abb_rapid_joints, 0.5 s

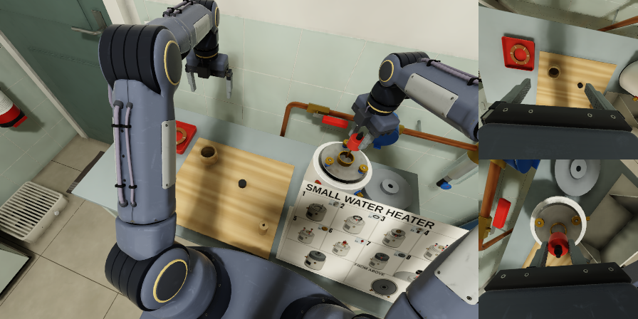R joints -2 42 16 73 -31 74 80, 558 -150 288, 0 0 -100, -81 -59 0, 40. L joints -8 41 -26 61 -3 77 -7, 582 315 312, 0 0 -100, 7 -100 0, 110. Torso joints 590. Base. Head 20 56. Camera 41 25 812, 53 19 -83, 34 -94 0
T_ROB_R: MoveAbsJ [-2.3,41.9,15.6,73.4,-31.0,73.8,79.7], vmax, fine, tool0;
T_ROB_R: g_MoveTo 40.0;
T_ROB_L: MoveAbsJ [-8.1,41.5,-25.9,61.0,-3.0,76.5,-6.5], vmax, fine, tool0;
T_ROB_L: g_MoveTo 110.0;
Set_torso [589.7];
Set_base [0.0,0.0,0.0];
Set_head [19.8,55.6];

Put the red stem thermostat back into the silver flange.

T_ROB_R: MoveAbsJ [-1.8,42.0,16.1,74.0,-31.4,73.3,80.0], vmax, fine, tool0;
T_ROB_R: g_MoveTo 27.2;
T_ROB_L: MoveAbsJ [-8.1,41.4,-25.9,60.9,-3.0,76.6,-6.5], vmax, fine, tool0;
Set_base [0.0,0.1,0.0];
Set_head [19.6,55.6];
